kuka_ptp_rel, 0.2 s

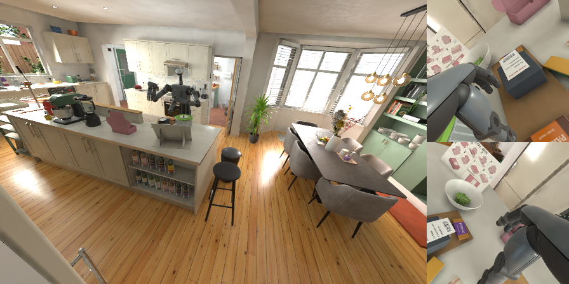R joints 34 39 -4 122 50 -100 15, 568 -212 1263, 6 3 -100, 91 42 6, 96, tips 17 -11 122, 29 105 124, 6 105 125, -18 105 121. L joints 46 47 -72 136 18 -95 91, 440 26 1082, 2 -1 -100, -100 0 -2, 80, tips 16 2 124, 28 -94 124, 6 -95 124, -17 -95 121. Torso joints 814. Base. Camera 2381 1130 1790, -86 -18 -48, -25 96 9

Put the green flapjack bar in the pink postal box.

R: PTP_REL {A1 -0.01, A2 0.00, A3 0.03, A4 -0.12, A5 0.02, A6 0.06, A7 -0.09}
L: PTP_REL {A1 2.05, A2 -1.30, A3 -0.59, A4 -2.79, A5 1.71, A6 5.72, A7 -6.29}
L: GRIP(73.7)
L: SET_thumb({thumb_x -0.1, thumb_y -5.5, thumb_z 1.1})
L: SET_index({index_x 0.3, index_y 4.2, index_z 1.0})
L: SET_middle({middle_x 0.0, middle_y 2.2, middle_z 1.0})
L: SET_ring({ring_x -0.3, ring_y 3.2, ring_z 0.0})
